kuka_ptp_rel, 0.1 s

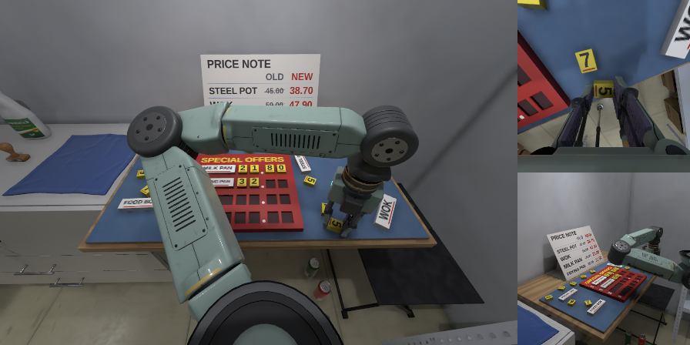R joints -40 104 68 135 65 95 -78, 487 -162 49, 0 -1 -100, -36 -93 1, 31. Torso joints 580. Base. Head 4 46. Camera 237 6 461, 69 5 -72, 8 -100 0

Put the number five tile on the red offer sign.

PTP_REL {A1 -1.54, A2 1.37, A3 -0.98, A4 -0.87, A5 -1.53, A6 -0.04, A7 -4.17}
GRIP(0.0)
